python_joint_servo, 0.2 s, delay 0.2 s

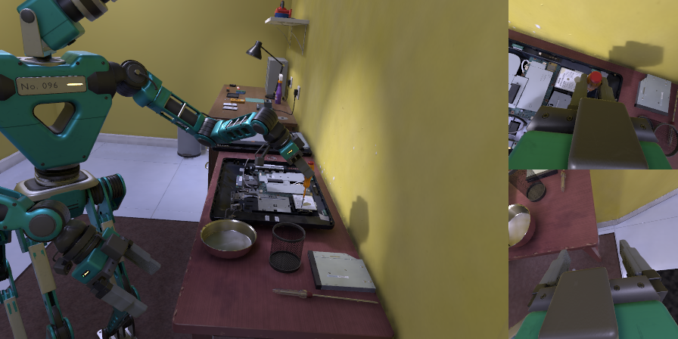R joints 83 30 -110 86 -111 20 -154, 582 -27 86, 48 57 -67, 72 -69 -6, 94. L joints 28 48 -8 93 13 -89 53, 527 540 167, 43 56 -71, 80 -60 0, 24. Torso joints 132. Camera 1057 -265 549, -63 68 -38, 71 70 8
right.servo_j([1.457, 0.525, -1.912, 1.496, -1.944, 0.351, -2.685])
right.gripper.move(0.094)
left.servo_j([0.493, 0.830, -0.138, 1.622, 0.228, -1.551, 0.929])
left.gripper.move(0.024)
torso.move(0.132)

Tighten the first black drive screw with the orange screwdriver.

right.servo_j([1.457, 0.525, -1.912, 1.496, -1.944, 0.350, -2.685])
left.servo_j([0.756, 0.633, -0.270, 1.328, -0.115, -1.826, 1.258])
left.gripper.move(0.000)
